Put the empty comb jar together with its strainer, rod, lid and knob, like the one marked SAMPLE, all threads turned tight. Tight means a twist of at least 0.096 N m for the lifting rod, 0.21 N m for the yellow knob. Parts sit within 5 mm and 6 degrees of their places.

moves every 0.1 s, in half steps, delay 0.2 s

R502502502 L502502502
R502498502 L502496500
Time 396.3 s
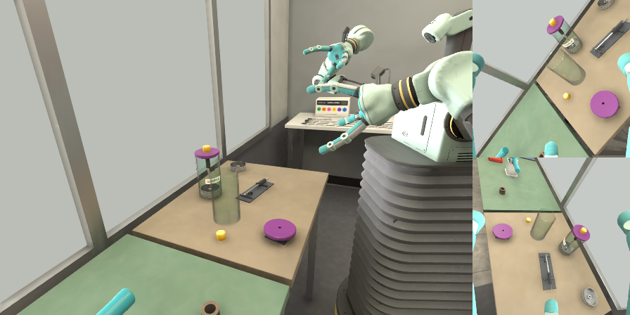C520 R578507500423543453452509587142t500418647i571541647m429541647e609524582 L553533403432540561572524565142t500582647i571459647m429459647e618558321

R502486502e498484498 L502486500e496484503
R504470499e498468498 L504470499e496468501
R504452499e500452498 L504452501e494452503
R504444499e500444498 L504444501e490446504
R502440502e500442498 L502440502e490442504
R502444502e498444498 L502446502e494444503
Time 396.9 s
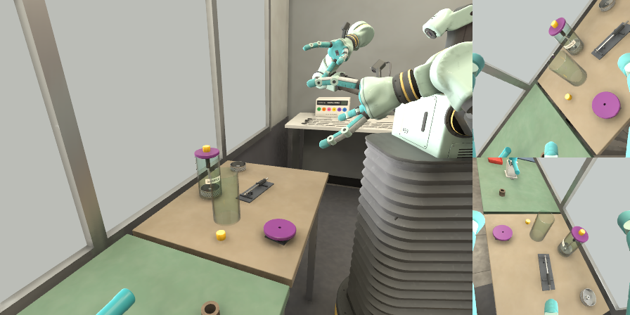C520 R578502500423543453452509587142t500418647i571541647m429541647e609519582 L553529403431540561572524565142t500582647i571459647m429459647e618554321

R502448502e498446500 L502448502e496444503
R502446502e498446500 L504448499e496444503
R504446501e500444500 L504446499e496444503
R504446501e500444500 L504446499e496442503
R504446501e500444500 L502446502e494442503
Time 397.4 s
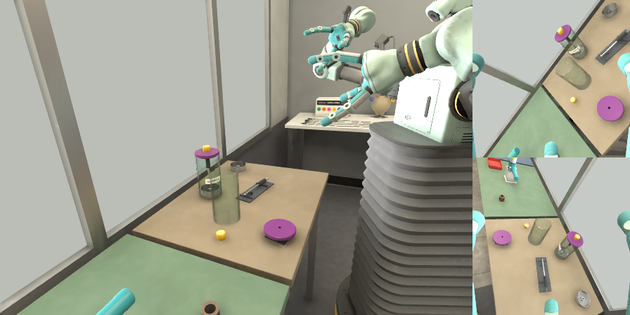C520 R578489500423543453451509587142t500418647i571541647m429541647e609507581 L553516403431540561572524565142t500582647i571459647m429459647e617541322

R502450502e498448500 L502448502e496444503
R502458502e498454502 L502458502e502450500
R502474502 L502474502e502466500
hold
R504502499
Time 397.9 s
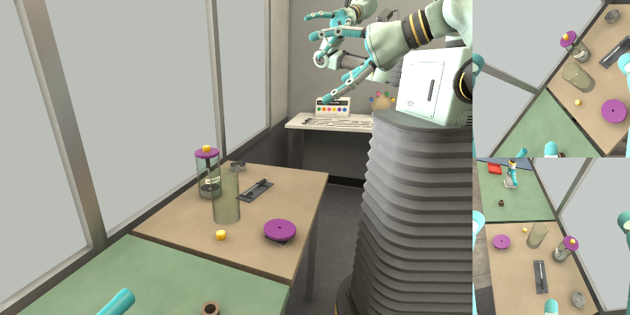C520 R578478500423543453452509587142t500418647i571541647m429541647e609495582 L553504403432540561572524565142t500582647i571459647m429459647e617530322

hold
hold
L504500499
hold
B502500495
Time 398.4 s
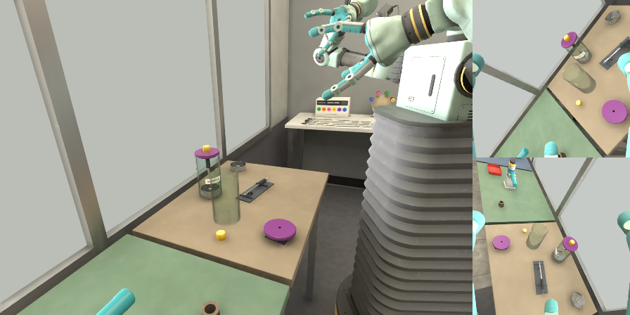C520 R578477500423543453452509587142t500418647i571541647m429541647e609493582 L553503403432540561572524565142t500582647i571459647m429459647e618528321

B509501482
B517501465
B525501449
B531501437
B535501430
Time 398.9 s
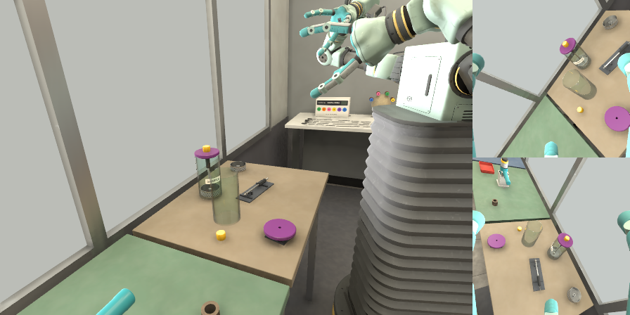C520 R578476505420543458457509590142t500418647i571541647m429541647e612493584 L546503410435539566576524560142t500582647i571459647m429459647e609528324

B535501429
B532501433
B528501442
B521500456
B513500474
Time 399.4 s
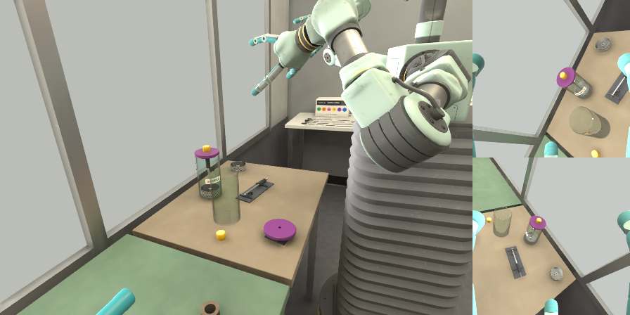C520 R573477529413543478480509598142t500418647i571541647m429541647e627493596 L520504444453540579588524540142t500582647i571459647m429459647e563528344

R506500499
hold
hold
hold
hold
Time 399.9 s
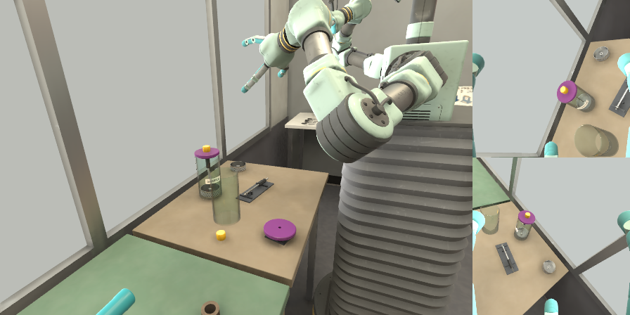C520 R575476535411543484486509599142t500418647i571541647m429541647e633493600 L516503453458540582591524535142t500582647i571459647m429459647e548527353

hold
hold
hold
hold
hold
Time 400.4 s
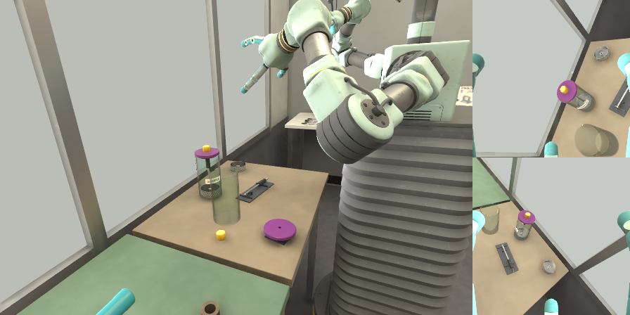C520 R574477535411543484486509599142t500418647i571541647m429541647e633493600 L515503453458540582591524535142t500582647i571459647m429459647e547528354

hold
hold
hold
R503502501 Le503488494
Le511472484
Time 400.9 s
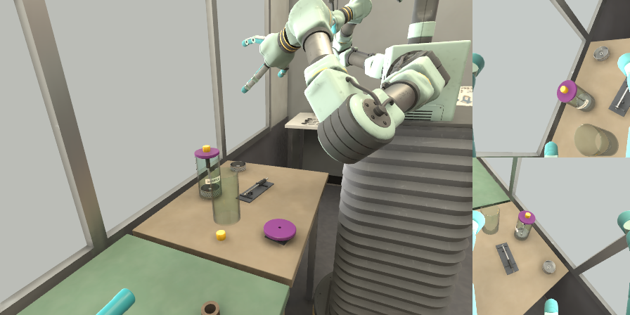C520 R574476535411543484486509599142t500418647i571541647m429541647e633493600 L516503453458540582591524535142t500582647i571459647m429459647e548528354

Le520460472
Le521456473
Le521456476
Le516462484
Le514466485
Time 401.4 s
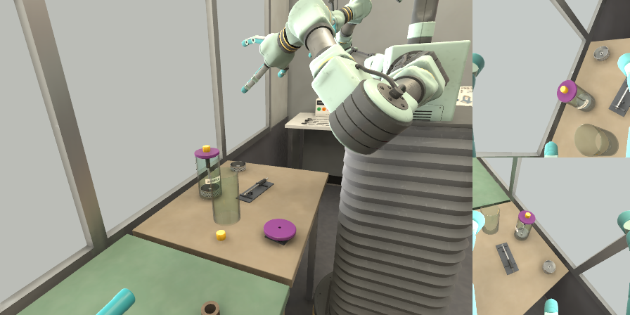C520 R574476535411543484486509599142t500418647i571541647m429541647e633493600 L516503453458540582591524535142t500582647i571459647m429459647e551522349

Le512470486
Re508496502
Re528486504
Re545478506
Re557474506
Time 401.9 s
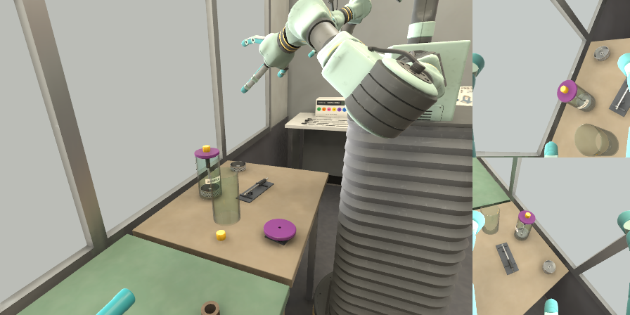C520 R574476535411543484486509599142t500418647i571541647m429541647e633493600 L516503453458540582591524535142t500582647i571459647m429459647e555515345

Re559472505 Le497496502
Re560472504
Re556470500
Re554470496
Re550470494
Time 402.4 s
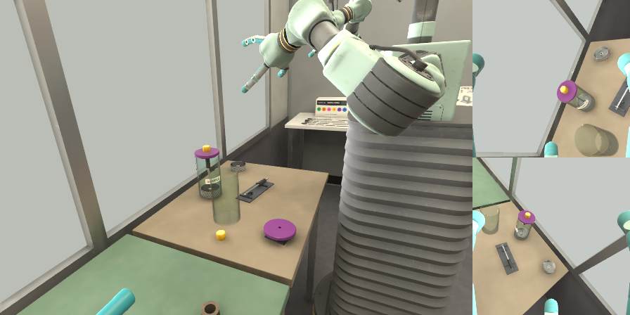C520 R574476535411543484486509599142t500418647i571541647m429541647e644488601 L516503453458540582591524535142t500582647i571459647m429459647e555514345

Re549470492
Re549470492
Re545470490
R503502498t500502500i498499500m502499500e542472489 L504502500t500497500i498501500m502501500
R497504483502488499500t500511500i491495500m509495500e518482492 L518510510502506487500t500489500i490506500m510506500
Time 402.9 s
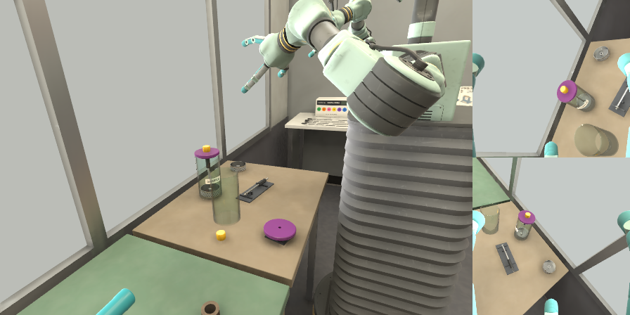C520 R574476535411543484486509599142t500418647i571541647m429541647e656482600 L516503453458540582591524535142t500582647i571459647m429459647e555514345

R488506463502472496500t500512500i490494500m510494500e489492497 L533518525503512470500t500488500i490506500m510506500
R476508435501450495500t500510500i491495500m509495500e455506503 L555532546508522447500t500490500i490505500m510505500
R467510413497434495500t500507499i491495499m509495499e430514504 L575544565509530425500t500493500i491505500m509505500
R465506398490426499500t500506500i491495500m509495500 L590552577513536409500t500495500i490506500m510506500
R469494393480422505500t500505500i491494500m509495500 L597550582514538399500t500495500i491506500m509506500
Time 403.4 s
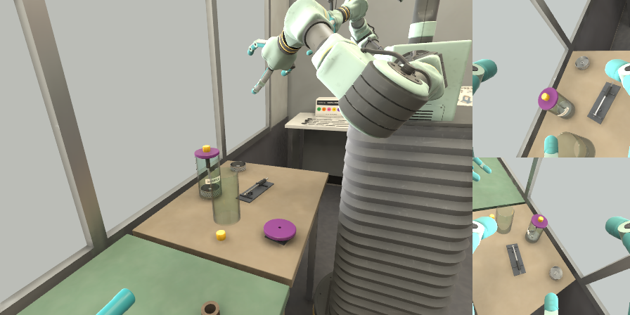C520 R572477527417545468469508595121t500431647i559534647m441534647e658478599 L522506458473544586596505528121t500568647i559466647m441466647e553515347

R471480396468426509500t500506500i490494500m510494500 L598534579517536390500t500494500i491506500m509506500
R471464403456430512500t500507500i490494500m510494500 L598514575516534386500t500493500i490506500m510506500
R462446420440440517500t500508500i490494500m510494500 L587488572515528375500t500492500i490505500m510505500
R447430438425450519500t500508500i490494500m510494500 L573468568512524367500t500492500i490506500m510505500
R420420471413468519500t500508500i490494500m510494500 L549452567506518361500t500491500i490506500m510506500
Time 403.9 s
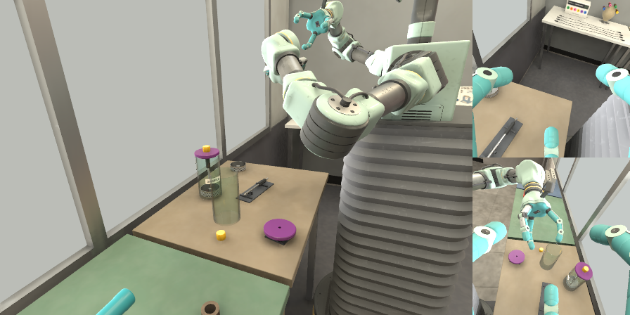C520 R565473504445531422424521562092t500441647i545526647m455526647e637487599 L544514475529532590574432500091t500559647i545475647m455475647e541527361

R396420501409486514500t500508500i489494500m510494500 L527444565501516360500t500492500i490506500m510506500e479576582
R381438531415506509500t500509500i489494500m511494500 L500446563496512363500t500491500i489506500m511506500e484562575
R375460548425518503500t500512500i489494500m511494500 L483452561492510368500t500488500i489506500m511506500
R383484558438526497500t500512500i489494500m511494500 L466464557489508379500t500488500i495503500m505503500
R391500560449528493500t500512500i489494500m511494500 L460474554486506390500t500487500i495503500m505503500
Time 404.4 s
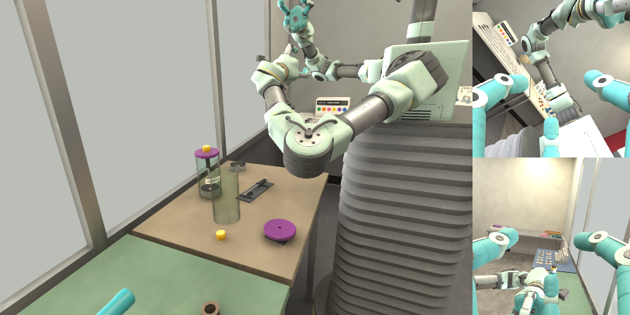C520 R545456501458473413413539530059t500455647i529517647m470517647e611512593 L551502489550485585481402494060t500545647i530483647m470483647e536544378

R402514558461530488500t500512500i495497500m505497500 L452488552485504400500t500487500
R408526557466530485500t500513500i496498500m505497500 L451500550485504407500t500494498i490506497m510506497
R416532554472530484500m501499500 L450508548484502414500t500497500i498501500m502501500
R420540554475530485500t500506498i490494496m510494496 L450516548484502419500t500498500
R423548555478530483500t500502500i499499500m501499500 L449524547485500423500i503498501m497498501
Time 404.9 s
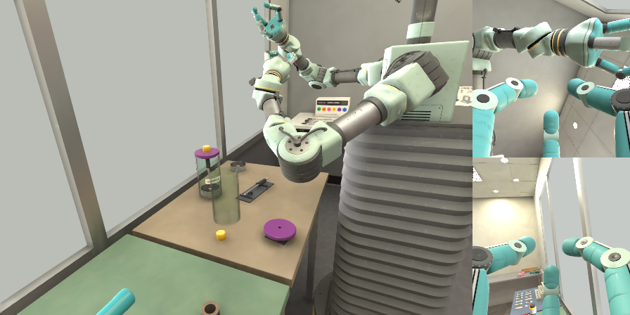C520 R521456514440451437423555531030t500474647i519511647m481511647e605522588 L541497501531461586417445505034t500528646i520489646m480488646e534551387

R423558555478530483500t500505498i495497497m506497497e492486495 L449532547485500423500
R424568556481532479500t500511496i489494494m511494494e489486493 L449540544485500423500
R423576555482534478500t500501501i503502501m497502501 L450546546483500424500
R427588557486536476500 L450560546482498422500
R427598557486536473500 L451566547482496422500
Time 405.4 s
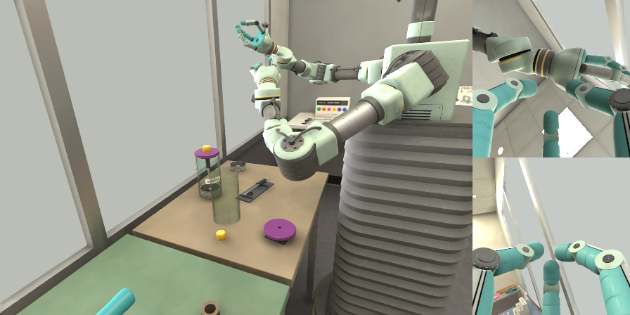C520 R503468527422452461438570536007t500485644i509505643m491505642e605517589 L528502511508459591400501509036t500526647i522487647m478487647e533552392

R432612559489538469500 L453580546480492419500
R436622557491538466500 L456592547478490415500
R443632557495540464500 L460610542475488410500
R450638553496538463500 L463624540473486407500
R461644548500536461500 L472636535470482406500e504520537
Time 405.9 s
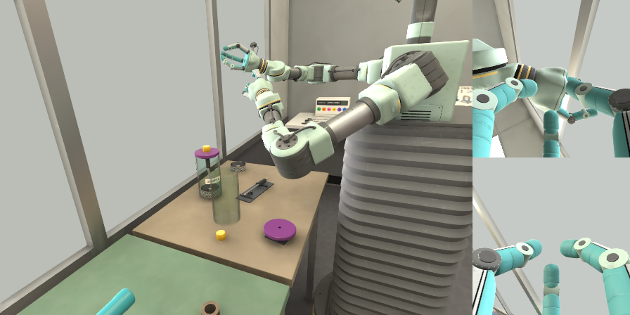C520 R487491540406468488466584543023t500480647i517510646m483510646e602516586 L516519522484476596419559501036t500526647i522487647m478487647e532553397

R469648546502534457500 L480644528469478409500e506524541
R479650540504532456500 L492650518467474413500
R488652539508532454500 L501654509465472416500
R499654533509530453500 L511652496462468420500
R508654530510528450500 L519652484460466424500
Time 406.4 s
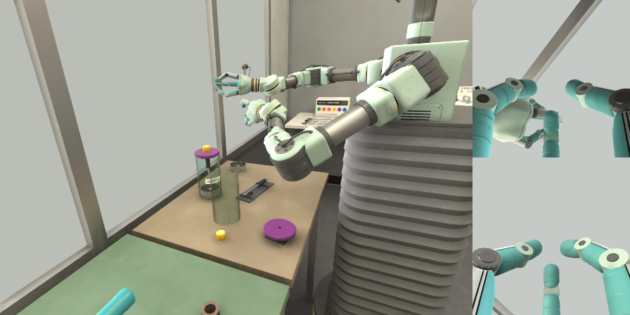C520 R479523551401497513504588548023t500480647i517510646m483510646e597519582 L510550528465515593475594476036t500526647i522487647m478487647e534558405

R517654525511524447500 L525648471457462430500
R527654521512522446500 L530644461455460436500
R536654518516518444500 L539638449452456442500
R546652515515516442500 L542630438449454449500e506510538
R554648512517514441500 L543618428446454460500e502504538
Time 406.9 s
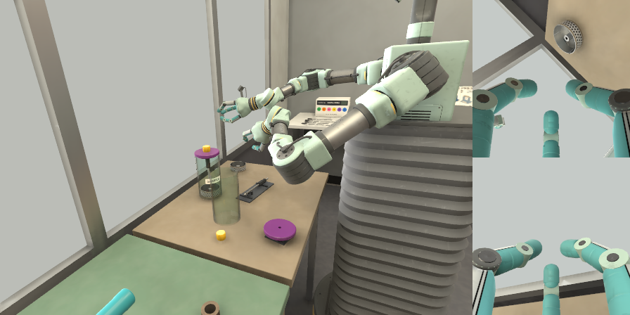C520 R481557558411531532544575550023t500480647i517510646m483510646e592523577 L515583523463560571534580451036t500526647i522487647m478487647e537564412

R563644509517512439500 L540602423446456467500
R573642506518508436500 L534578431455462478500
R580636502519506433500 L525556444466470485500
R583626500518504436500 L515532466479482492500
R584616497517502439500 L508516482
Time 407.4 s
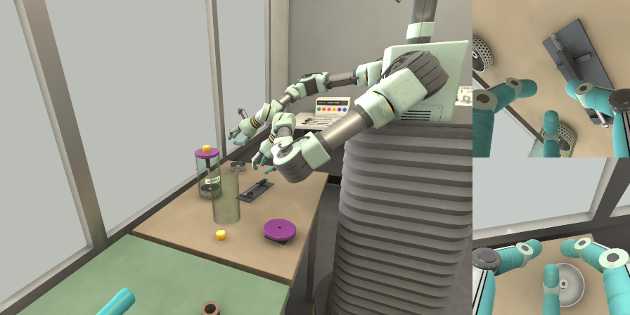C520 R494589561435561545575541553023t500480647i517510646m483510646e588527571 L523606507467589533569546444036t500526647i522487647m478487647e538567419

R572594497513500448500
R555570495511498459500 L502502499498500501500
R534540499506498475500 L502500499
hold
hold
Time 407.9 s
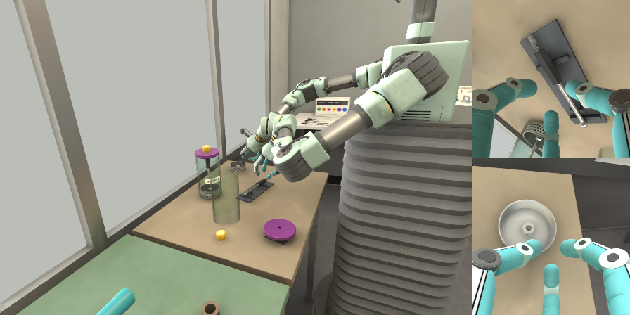C520 R510611561463576553584503555023t500480647i517510646m483510646e585534564 L524609504467591524573541445036t500526647i522487647m478487647e538567420

hold
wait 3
L504504500
hold
hold
hold
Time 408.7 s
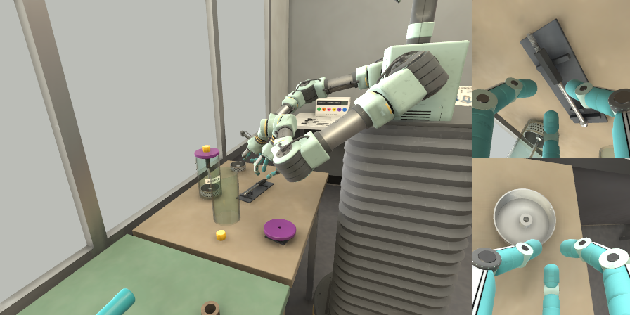C520 R511612561465577554583500555023t500480647i517510646m483510646e584534563 L524609504467591524573541445036t500526647i522487647m478487647e538567420

R497510511
R489518525500502500500 L500504500
R483528538 L495518503
R479532543 L489536509
R484538535 L480552514
R487538526 L480558517
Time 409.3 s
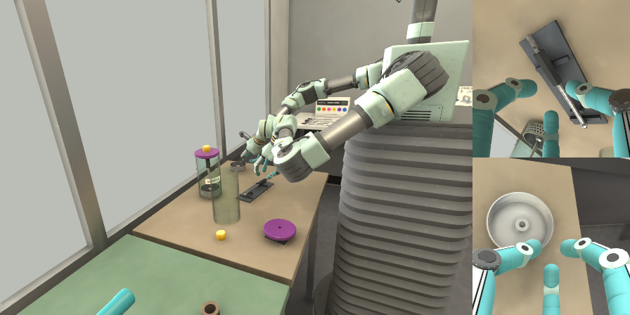C520 R509615564465577554584500554023t500480647i517510646m483510646e584536562 L524610504467591524573541445036t500526647i522487647m478487647e539567420

R495538512 L481556516
R500532504 L485546514
R504522500 L491528508
R503512498
hold
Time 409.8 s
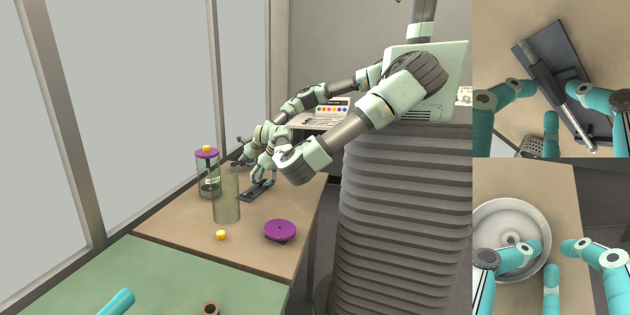C520 R506622570465577554584500554023t500480647i517510646m483510646e584542559 L520621507467591524573541445036t500526647i522487647m478487647e542571423

Rt500505500i497498500m503498500 Lt500497501i496502500m504502500
Rt500506500i496498500m504497500 Lt500496501i495503500m505503500
Rt500506500i496498500
Rt500506500i496497500m504497500 Lt500496501i495503500m505503500
Rt500506500i496497500m504498500 Lt500498500i495503500m505503500
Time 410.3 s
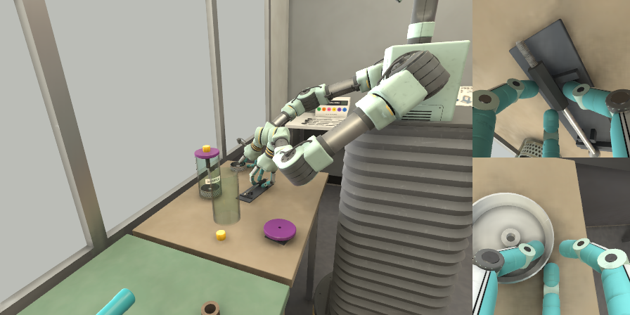C520 R506624570465577554584500554018t500484647i515509647m485509647e584543558 L519622508467591524573541445029t500522646i520489647m480488647e542571423

Rt500506500i496497500m504498500 Lt500501500i495503500m505503500
Rt500506499i495498500m505498500 Li494504499m501501499
Rt500501499i497499500m501500500 Li494504499m500500499
Rt500506497i494496496m506496496 Li494504499
Rt500511494i489492492m512492492 Li494504499
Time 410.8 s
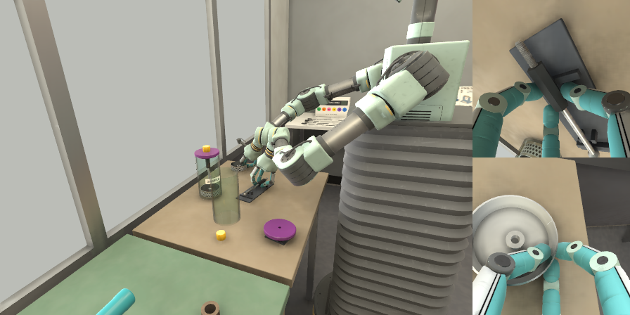C520 R506624570465577554584500554006t500491648i510506647m490506647e584543558 L519622508467591524573541445020t500520647i514491648m485491647e542571423

Rt500514492i486490489m515490489 Li494505499
Rt500514492i488491491m513490491 Li493505498
Li493506498
Rt500513493i490490493m511490492 Lt500497499i494506496m504502498
Lt500492497i488509492m510506495
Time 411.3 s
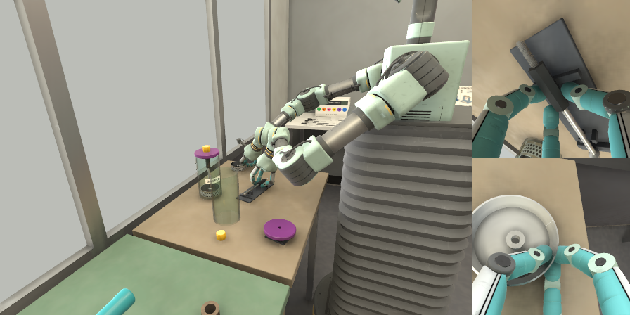C520 R506624570465577554584500554000t500492646i506505645m493506645e584543558 L519622508467591524573541445018t500521646i510492649m485491647e542571423

Lt500487495i483512488m515509492
Lt500487494i483513487m513508492
Lt500486494i487513490m509507495
Rm511489492 Lt500487494i488513490m508507495
hold
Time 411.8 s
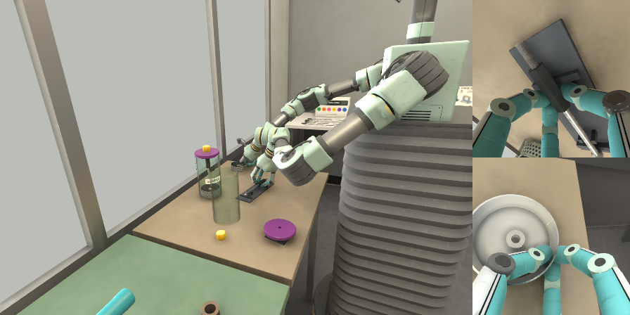C520 R506624570465577554584500554000t500492646i506505645m493505645e584543558 L519623508467591524573541445010t500520646i504493646m491493644e542571423

Ri491489492m510489492
hold
Li489514491m507508495
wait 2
R504500500
Rt500514492i492489493m510489492
Li490515491
R503500498
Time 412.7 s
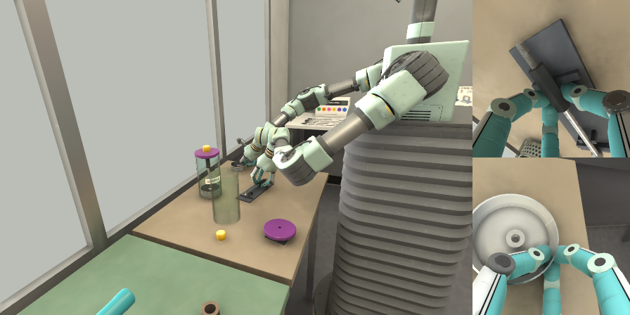C520 R506624570465577554584500554000t500492647i506505645m493505645e584543558 L519623508467591524573541445010t500520646i504493646m491494644e542571423

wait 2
R502476499
R508452498 Lt500486494i491516491m506509496
R531434489500492500500i493489494m509488493
R564440474499482498500
R598466458497470499500
